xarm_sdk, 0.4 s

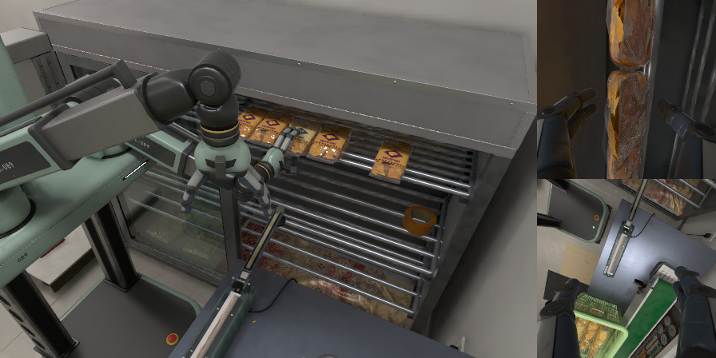R 581 -23 443, 0 0 -100, 88 47 0, 126, tips 0 -75 146, 12 74 147, -12 74 147. L 517 449 273, 15 99 -1, 0 -1 -100, 83, tips 0 51 145, 12 -50 147, -12 -50 147. Camera 865 -420 899, -35 69 -63, 89 45 0
right.set_servo_cartesian([581.3, -22.6, 443.5, -179.8, 0.1, 118.2])
right.set_gripper_position(850)
right.move_thumb(0.0, -74.9, 145.6)
right.move_index(11.5, 73.6, 146.7)
right.move_middle(-11.5, 73.6, 146.7)
left.set_servo_cartesian([516.9, 448.9, 273.3, -90.3, -0.2, -8.4])
left.set_gripper_position(563)
left.move_thumb(0.0, 50.9, 145.1)
left.move_index(11.5, -49.7, 146.7)
left.move_middle(-11.5, -49.7, 146.7)

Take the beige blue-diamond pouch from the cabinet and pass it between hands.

right.set_servo_cartesian([580.9, -22.4, 443.8, -179.8, 0.1, 118.2])
left.set_servo_cartesian([516.6, 453.6, 273.0, -89.8, 0.0, -8.4])
left.set_gripper_position(547)
left.move_thumb(0.0, 47.4, 145.1)
left.move_index(11.5, -46.8, 146.7)
left.move_middle(-11.5, -46.8, 146.7)
